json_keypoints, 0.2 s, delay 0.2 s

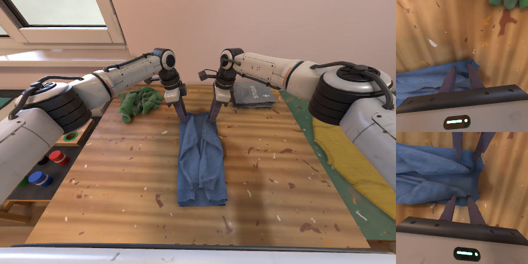R 613 -55 846, -1 18 -98, 100 0 -1, 35. L 610 72 846, 0 -18 -98, 100 0 0, 35. Base. Camera 147 1 1305, 63 1 -77, 1 -100 0
{"right": {"points": [613.5, -76.0, 963.9, 585.3, -54.8, 845.9, 640.5, -54.7, 845.6]}, "left": {"points": [609.6, 93.5, 964.0, 636.9, 72.4, 845.9, 582.4, 72.2, 845.9]}, "base": [0.0, 0.0, 0.000]}

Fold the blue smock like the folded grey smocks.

{"right": {"points": [613.2, -74.8, 953.5, 585.0, -53.7, 835.5, 640.3, -53.6, 835.3]}, "left": {"points": [610.1, 94.1, 957.7, 637.6, 73.0, 839.6, 583.1, 72.7, 839.5]}, "base": [-0.2, 0.0, 0.000]}
